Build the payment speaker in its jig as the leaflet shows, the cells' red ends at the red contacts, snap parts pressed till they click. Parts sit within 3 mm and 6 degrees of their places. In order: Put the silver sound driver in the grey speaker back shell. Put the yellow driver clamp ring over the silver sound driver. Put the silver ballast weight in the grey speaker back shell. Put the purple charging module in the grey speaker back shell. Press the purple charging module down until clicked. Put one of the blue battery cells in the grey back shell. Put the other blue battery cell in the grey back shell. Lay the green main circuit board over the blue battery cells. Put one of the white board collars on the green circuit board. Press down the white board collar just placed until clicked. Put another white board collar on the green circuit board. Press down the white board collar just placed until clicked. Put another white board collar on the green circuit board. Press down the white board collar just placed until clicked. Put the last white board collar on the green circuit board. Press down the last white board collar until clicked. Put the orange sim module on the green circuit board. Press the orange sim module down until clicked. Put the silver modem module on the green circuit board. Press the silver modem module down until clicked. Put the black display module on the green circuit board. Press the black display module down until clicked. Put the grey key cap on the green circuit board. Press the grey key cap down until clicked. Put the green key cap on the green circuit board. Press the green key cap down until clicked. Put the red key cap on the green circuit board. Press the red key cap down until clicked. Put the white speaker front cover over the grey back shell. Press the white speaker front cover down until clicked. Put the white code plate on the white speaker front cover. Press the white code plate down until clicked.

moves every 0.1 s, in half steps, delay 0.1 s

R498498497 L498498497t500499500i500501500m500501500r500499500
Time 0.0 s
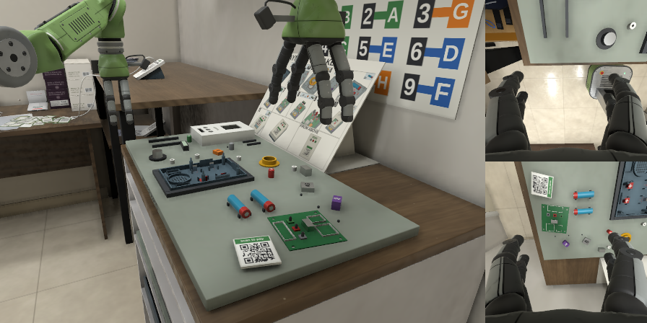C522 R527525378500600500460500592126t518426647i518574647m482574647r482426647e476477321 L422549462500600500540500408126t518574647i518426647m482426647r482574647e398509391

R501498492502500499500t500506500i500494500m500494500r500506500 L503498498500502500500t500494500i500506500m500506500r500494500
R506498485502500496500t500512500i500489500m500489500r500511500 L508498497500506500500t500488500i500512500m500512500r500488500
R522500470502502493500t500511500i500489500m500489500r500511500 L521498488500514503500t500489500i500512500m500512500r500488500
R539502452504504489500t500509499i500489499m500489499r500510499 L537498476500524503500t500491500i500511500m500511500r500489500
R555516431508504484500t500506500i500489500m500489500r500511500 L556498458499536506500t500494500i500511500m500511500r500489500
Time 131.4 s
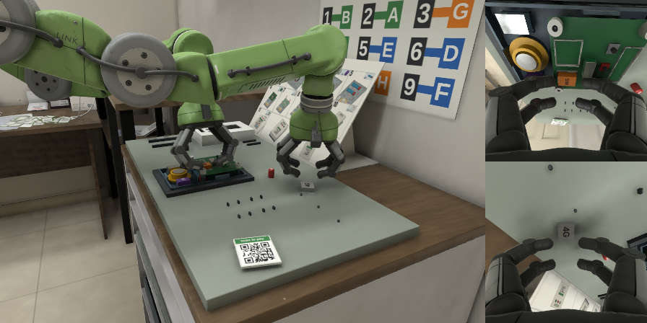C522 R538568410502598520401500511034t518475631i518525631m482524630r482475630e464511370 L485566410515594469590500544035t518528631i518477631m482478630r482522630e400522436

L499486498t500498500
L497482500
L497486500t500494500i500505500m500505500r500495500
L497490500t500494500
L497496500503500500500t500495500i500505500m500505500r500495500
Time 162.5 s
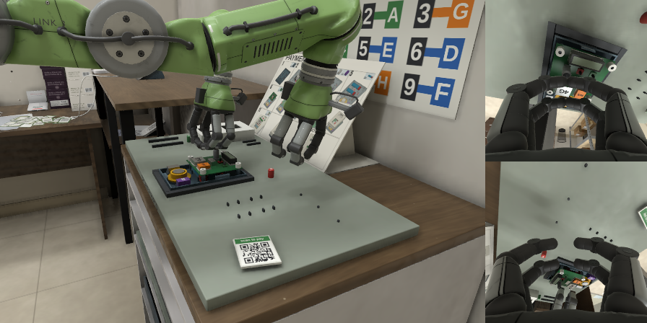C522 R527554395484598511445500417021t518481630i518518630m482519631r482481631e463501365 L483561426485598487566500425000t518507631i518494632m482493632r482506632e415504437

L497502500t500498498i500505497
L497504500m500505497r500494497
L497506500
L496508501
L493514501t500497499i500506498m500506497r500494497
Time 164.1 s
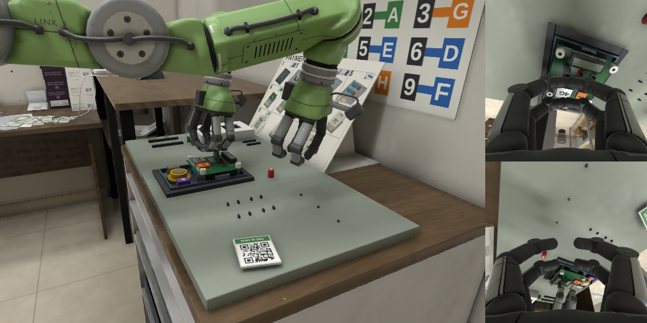C522 R527554395484598511445500417021t518481630i518518630m482519631r482481631e463501365 L483561427485598487566500425000t518506630i518496630m482494631r482505631e414504437

L472484555500508500500t500512502i500487501m500488500r500512500
L465492578500510500500t500511502i500487501m500488501r500513501
L459496596500514500500t500507500m500491501r500509501
L454498607500516503500
L453500611501516502500i500498500
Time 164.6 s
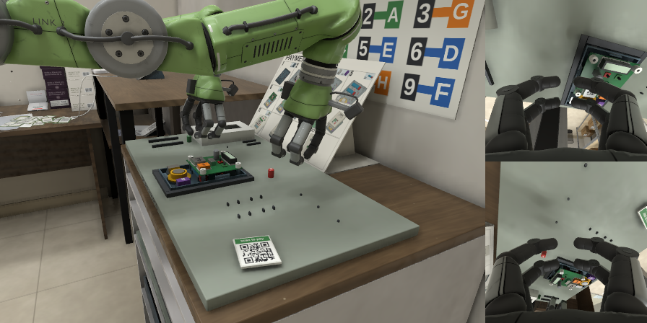C522 R527554395484598511445500417021t518481630i518518630m482519631r482481631e463501365 L475558445485598488559499419020t518519631i518483631m482482631r482518631e407501444

L451502612501514502500r500501500
L451508610501514502500e479506532
L454516603501514502500e485514530
L461528587501514502500
L470532569502510499500
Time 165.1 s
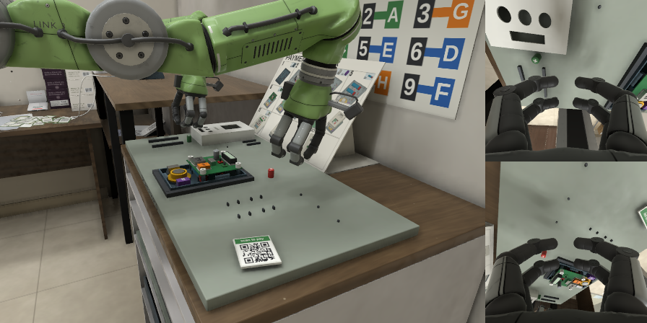C522 R527554395484598511445500417021t518481630i518518630m482519631r482481631e463501365 L462561473483598490548499412022t518519630i518481631m482482631r482519631e401502452

L479530544502506499500
L489522524
L495512509501502502500
hold
hold
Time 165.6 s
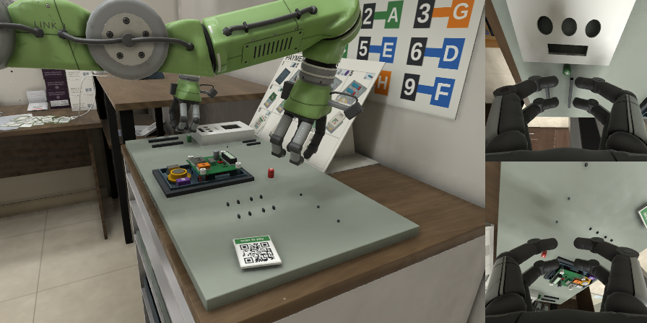C522 R527554395484598511445500417021t518481630i518518630m482519631r482481631e463501365 L458567482482598491544499410022t518519630i518481631m482482631r482519631e400505453

hold
hold
L499504498502500499500
L499512498
L499520498
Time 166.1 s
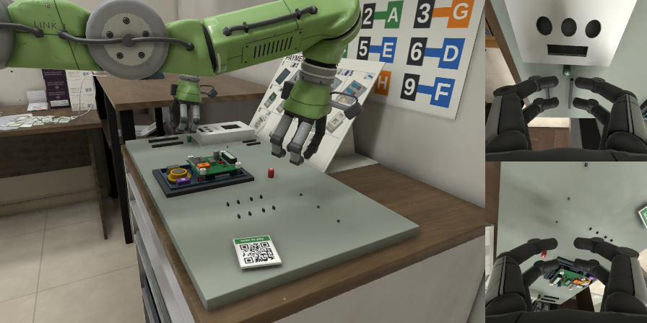C522 R527554395484598511445500417021t518481630i518518630m482519631r482481631e463501365 L459568481482598491544500410022t518519630i518481631m482482631r482519631e400505453

L500522500t500497500i500503500m500503500r500497500
L499522498t500495500i500505500m500505500r500495500
L497516500t500495500i500505500m500505500r500495500
L497508500i500505500m500505500r500495500
Lt500497501i500505500m500505500r500495500
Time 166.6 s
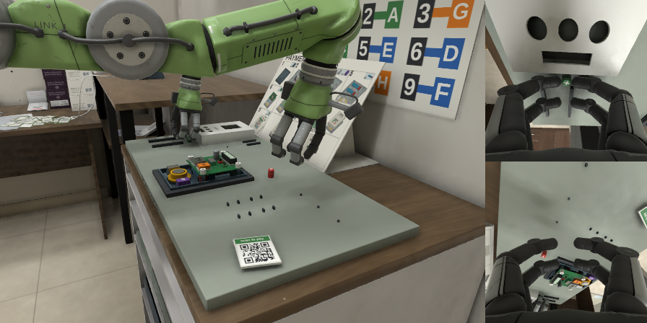C522 R527554395484598511445500417021t518481630i518518630m482519631r482481631e463501365 L459573481482598491544500410012t518514630i518486631m482487631r482514631e400508453

Lt500502500i500500499m500505500r500495500
Li500499500m500505500r500495500
Lm500505500r500495500
Lt500499500i500501500m500503500r500497500
Lt500496499i500505498m500504498r500496498
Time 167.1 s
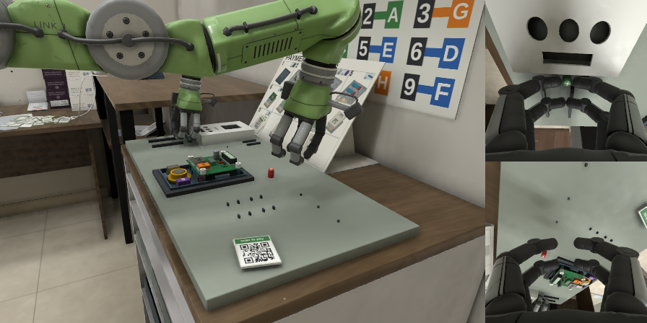C522 R527554395484598511445500417021t518481630i518518630m482519631r482481631e463501365 L459573482482598491544500410014t518516630i518486631m482493631r482507631e400508453

Lt500493497i500510495m500507495r500493495
Lt500499500i500501499m500502499r500498499
Lt500497499i500504498m500505498r500495498
Lt500494497i500508496m500508495r500491495
Lt500493496i500510494m500511493r500489493
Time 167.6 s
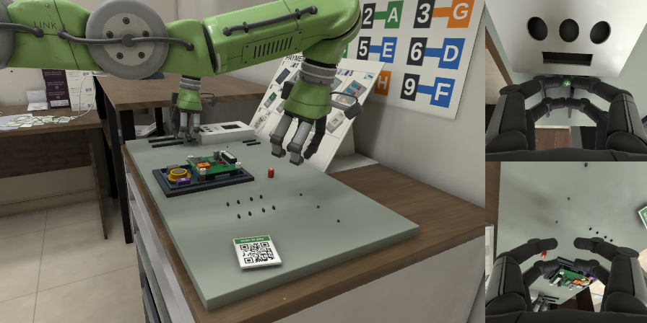C522 R527554395484598511445500417021t518481630i518518630m482519631r482481631e463501365 L459573481482598491544500410010t518513630i518488630m482494630r482506630e400508453

Lm500510494r500490494
Lt500493497i500511495m500511494r500489494
L499494498
L499486498
L499474496
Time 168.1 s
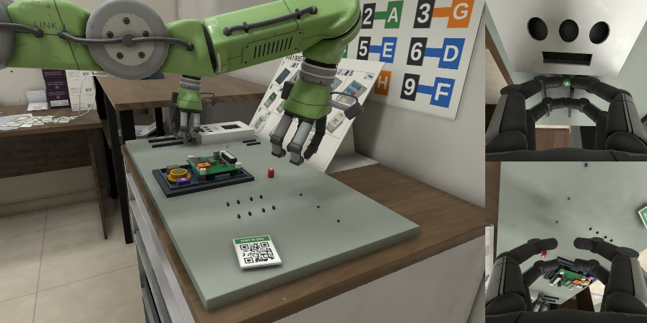C522 R527554395484598511445500417021t518481630i518518630m482519631r482481631e463501365 L459572481482598492544500410009t518513630i518488631m482494630r482506631e400507453

L503458488500498500500
L509448473500494500500
L519444450500488500500
L528448429500484500500
L538460409500480500500
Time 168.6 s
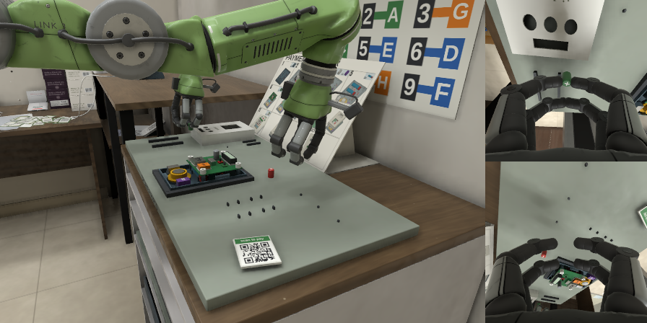C522 R527554395484598511445500417021t518481630i518518630m482519631r482481631e463501365 L463559472484598491551500414009t518513630i518488631m482494630r482506631e401502450

L542476395500476500500
L546490387498474501500
L548496386497474500500
L548500386499474498500
L546500387499474498500
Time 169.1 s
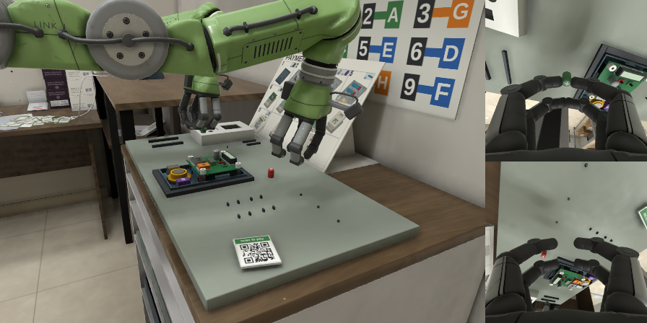C522 R527554395484598511445500417021t518481630i518518630m482519631r482481631e463501365 L477556443485598487569501427009t518513630i518488631m482494630r482506631e409504443

L547502389499476498500
L544504394499476498500
L536512410499480498500
L528518429498484497500
L518520455498488497500
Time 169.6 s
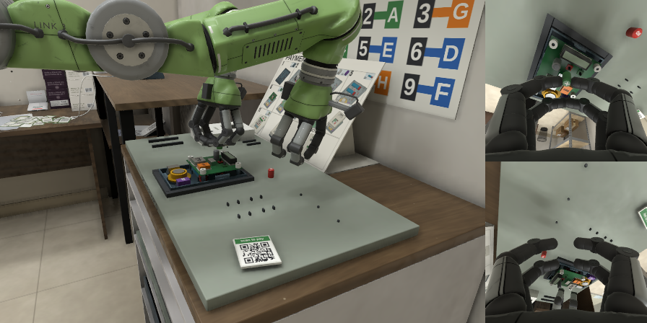C522 R527554395484598511445500417021t518481630i518518630m482519631r482481631e463501365 L487558420488598485581501441009t518513630i518488631m482494630r482506631e418507435

L510516477
L502508493
hold
hold
hold
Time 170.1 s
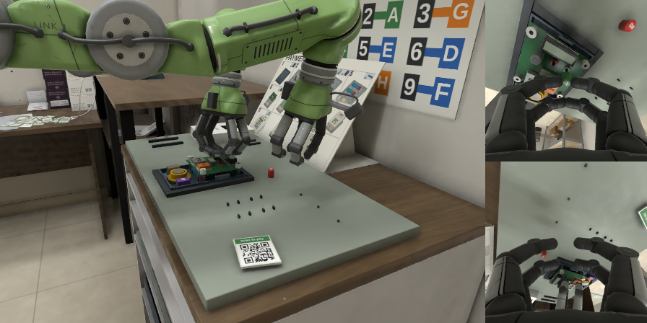C522 R527554395484598511445500417021t518481630i518518630m482519631r482481631e463501365 L490561415489598484583500444009t518513630i518488631m482494630r482506631e420509433

L497498500
hold
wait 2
L498502501501498502500
L498504501
L497506500
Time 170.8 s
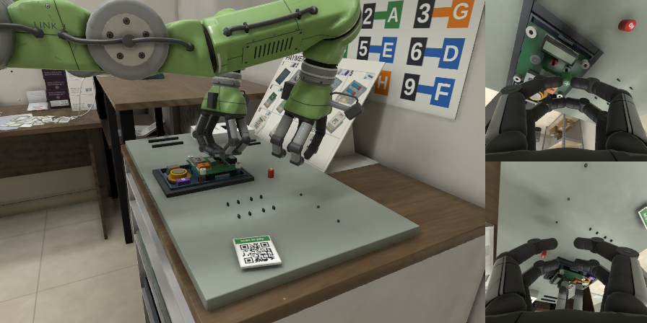C522 R527554395484598511445500417021t518481630i518518630m482519631r482481631e463501365 L490562415489598484583501445009t518513630i518488631m482494630r482506631e420509433

L497508500
L496510501
L497508502500500500500t500495497i500508496m500508495r500492495
L498506501t500498499i500503499m500503499r500497499
L498504501t500501500i500499500m500499500r500501500
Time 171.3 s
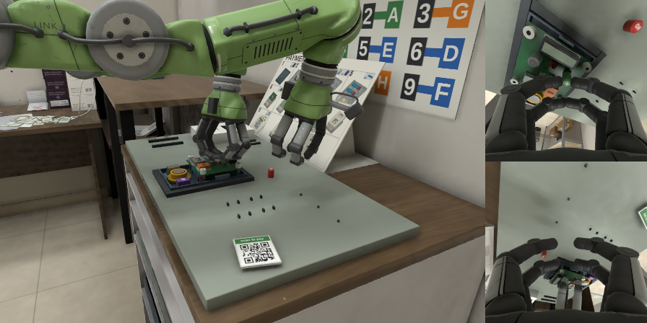C522 R527554395484598511445500417021t518481630i518518630m482519631r482481631e463501365 L490564415488598484583501445009t518513630i518488631m482494630r482506631e420510433

Lt500501500i500499500
Lt500502500i500498500m500498500r500502500
Lt500502500m500498500r500502500
Lt500506500i500495500m500493500r500507500
Lt500505500m500491500r500510500
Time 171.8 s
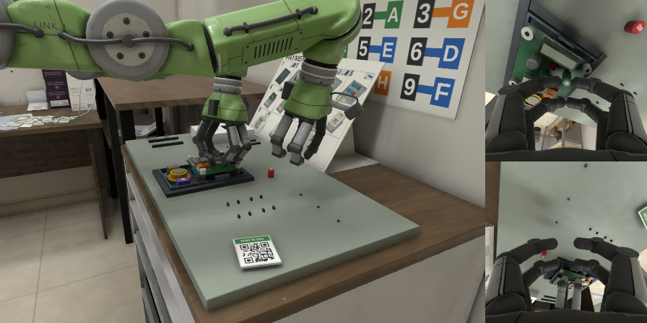C522 R527554395484598511445500417021t518481630i518518630m482519631r482481631e463501365 L490565415488598484583501445014t518516631i518485631m482492631r482508631e420511433

Lt500501500i500498500
hold
L497496500
L497488500
L497482500t501500500
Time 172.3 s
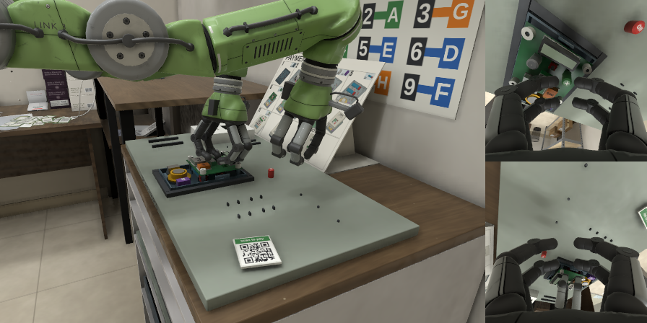C522 R527554395484598511445500417021t518481630i518518630m482519631r482481631e463501365 L490564415488598484583501445020t518518631i518482631m482483631r482518631e420510433

L496480501
L497484502t500495500i500506500m500506500r500494500
L497490502t500495500
L497496500t500495500i500506499r500494499
Lt500497500i500506499m500506499r500494499
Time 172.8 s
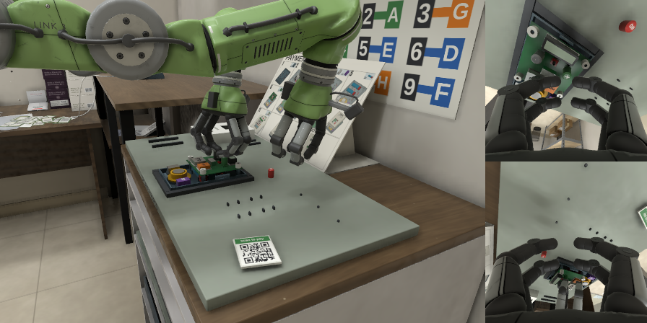C522 R527554395484598511445500417021t518481630i518518630m482519631r482481631e463501365 L490561415489598484583501445011t518513631i518487631m482488631r482513631e420509433

L496500498t500497500i500506500m500506500r500494500
L496500498499500498500t500497500i500505500r500495500
L494500499t500496500i500505500m500505500r500495500
Lt500496500
L496500501t500495500
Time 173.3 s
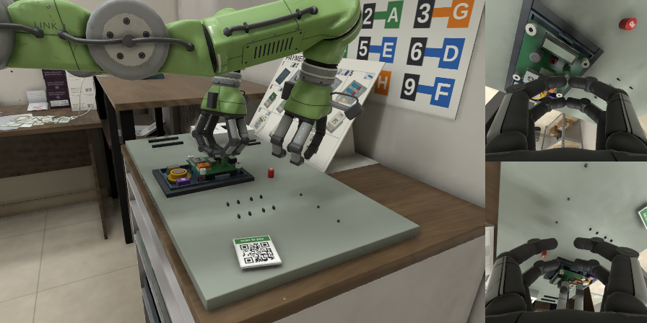C522 R527554395484598511445500417021t518481630i518518630m482519631r482481631e463501365 L490561414489598484583500445000t518509631i518494631m482494632r482507631e420509433

L497504500t500499499i500503498m500504498r500497498
L497506500t500498498i500505497m500506497r500494497
L497506500
L496510501t500496497i500507496m500508495r500491495
L493516501t500495497i500509495m500510494r500490494
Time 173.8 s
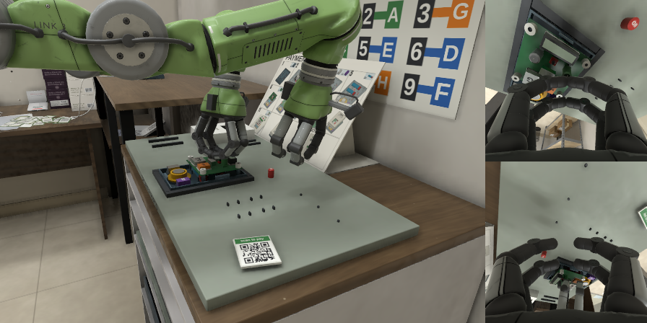C522 R527554395484598511445500417021t518481630i518518630m482519631r482481631e463501365 L490562414489598484583500445000t518507630i518495630m482494632r482506631e420510433

L491520502498500501500t500494497i500510495m500511493r500489493
L491522502i500510495r500488493
L493522501i500510495m500512492
L493522501
hold
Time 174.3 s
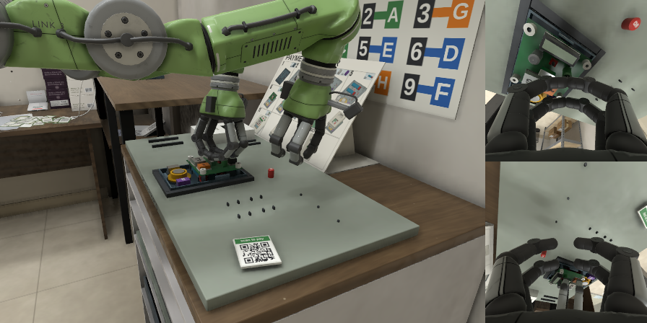C522 R526554395484598511445500417021t518481630i518518630m482519631r482481631e464501365 L489563414491598484583499445000t518506628i518496628m482495631r482506631e419511433

hold
L494512502
L496502501
R496498508 L497492502
R491498517 L498484507i500510496m500511493r500489493
R481498538 L496478521500504500500t500507508i500497507m500498505r500502505
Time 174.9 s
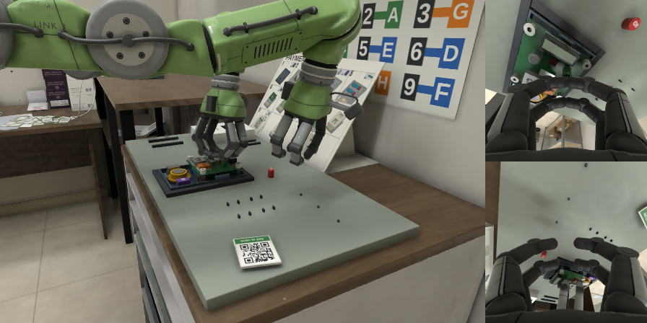C522 R527554396483598511445500417021t518481630i518518630m482519631r482481631e463501366 L490562414489598484583500445000t518507630i518496630m482495631r482506631e420510433

R471502561 L495478542502508499500t500533518i500464519m500465518r500535518
R463516582e488510537 L494486571503514498500t500553516i500439516m500440515r500560515
R460530592e488518540 L496492595505518496500t500549508r500553508
R464540587e488520537 L497502622508522494500t500532499i500450499m500465498r500535498
R472548578 L496520643509524495500t500516498i500450495
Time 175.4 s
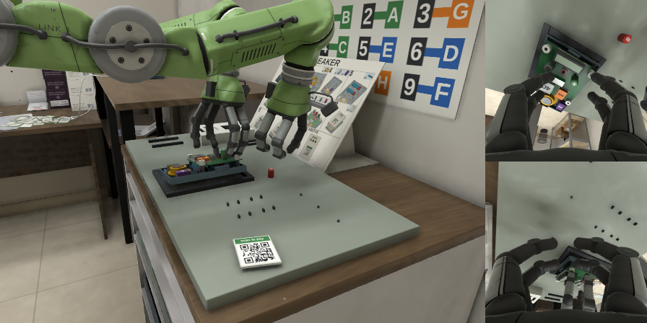C522 R518559413484598511445500417021t518481630i518518630m482519631r482481631e460505374 L489557429490599488577500436090t519560648i518453650m482440649r482560648e418507440

R483540556 L501502637507526492500t500506499i500485497r500506499
R487530528 L496498631507526492500i500499500
R492512506 L492496626507526492500i500506502
L492496623508526494500
R496496495 L495498623507526492500
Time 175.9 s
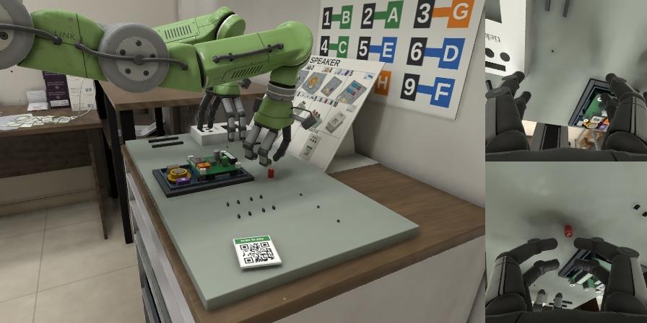C522 R515567424484598510445499417021t518481630i518518630m482519631r482481631e458508378 L488559466494600494560499420124t519569647i518429646m482431647r482569647e416504451

L497502622507524492500i500501500
L497508606507520492500
L497514586505516493500
L498514555503512495500
L497512528
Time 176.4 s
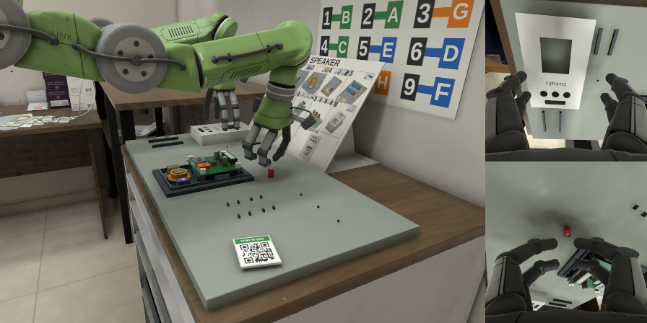C522 R515567424484598511445500417021t518481630i518518630m482519631r482481631e458508377 L487561493499600499544499410122t519569647i518431647m482431647r482569647e417504461

L499504508
L498500501
hold
hold
hold
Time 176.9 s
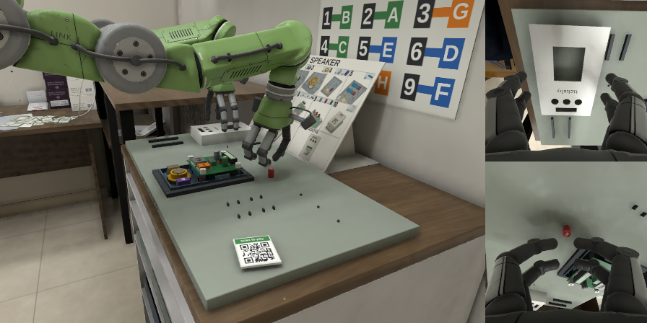C522 R515567423484598511445500417021t518481630i518518630m482519631r482481631e458508377 L487562496500600500543500410122t519569647i518431647m482431647r482569647e417504462

hold
L498498497
hold
L498498497
L498498497
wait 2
R498504497502500499500
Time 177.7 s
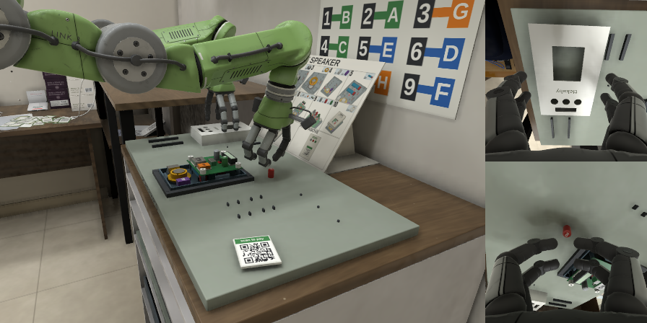C522 R515567423484598511445500417021t518481630i518518630m482519631r482481631e458508377 L487562495500600500543500410122t519569647i518431647m482431647r482569647e417504462

R498512494
R498520494
R498524497t500503500i500497500m500497500r500503500
R496522498t500505500i500495500m500495500r500505500
R499516498m500495500r500505500
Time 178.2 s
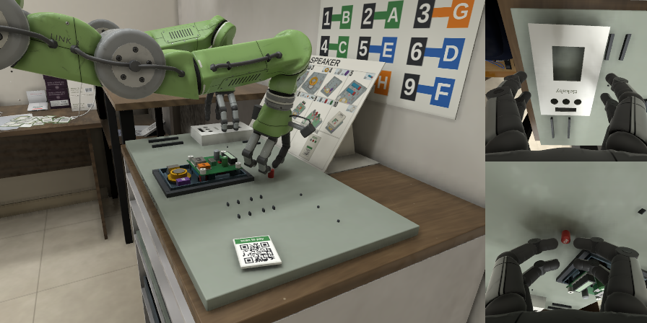C522 R515572423484598511445500417016t518484630i518516630m482517631r482483631e458510377 L487562495500600500543500410122t519569647i518431647m482431647r482569647e417504462

R499508498t500504500i500495500m500495500r500505500
Ri500495500m500495500r500505500
Rt500498500i500501500m500495500r500505500
Ri500501500m500495500r500505500
Rm500495500r500505500
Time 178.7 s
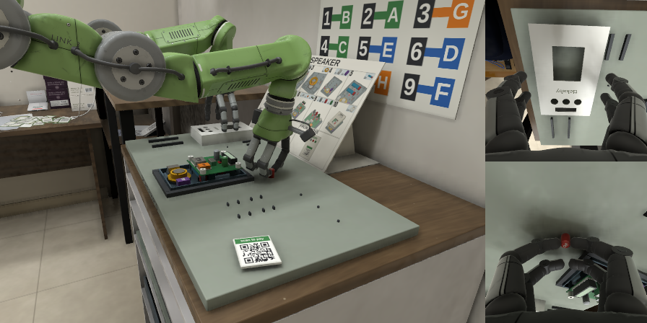C522 R515573423484598511445500417013t518485631i518514631m482510631r482491631e458511377 L487562495500600500543500410122t519569647i518431647m482431647r482569647e417504462

Rm500495500r500505500
Rt500503499i500496498m500497498r500502498
Rt500506498i500492497m500494496r500506496
Rt500506500i500495500m500497499r500503499
Rt500502500i500498499m500497499r500503499
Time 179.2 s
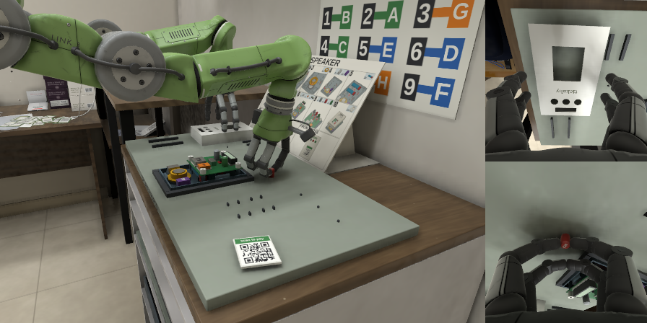C522 R515573423484598511445500417010t518486630i518512630m482506630r482494630e458511377 L487562495500600500543500410122t519569647i518431647m482431647r482569647e417504462

Rt500504497i500494496m500493496r500507496
Rt500506495i500489493m500489493r500511493
Rt500506496i500490494
Rt500507497i500489495m500489494r500511494
R497494500
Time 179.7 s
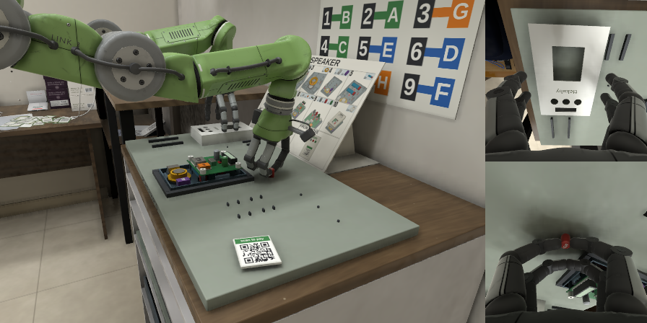C522 R515573423484598511445500417009t518487630i518512630m482506630r482494630e458511377 L487562495500600500543500410122t519569647i518431647m482431647r482569647e417504462

R496486498
R496474498
R487462500500498500500
R471450502501494502500
R448446505501488502500
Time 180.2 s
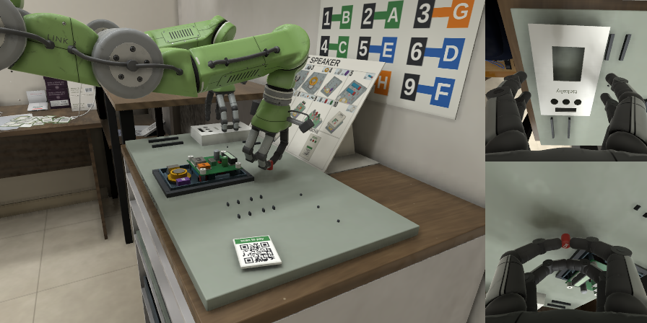C522 R512565423484598511446501416008t518488630i518512631m482506631r482494630e456509376 L487562495500600500543500410122t519569647i518431647m482431647r482569647e417504462

R428450508500482500500
R409466510498476501500
R403480513498474501500
R415492511500478503500
R432500508500484503500
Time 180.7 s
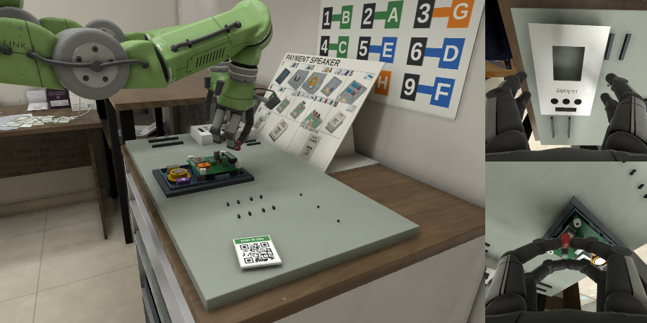C522 R491557425483598508463501407008t518488630i518512631m482506631r482494630e442510374 L486562495500600500543500410122t519569647i518431647m482431647r482569647e417504462

R458510505500490503500
R478516502498494501500
R490516500
R496512498
R499506498
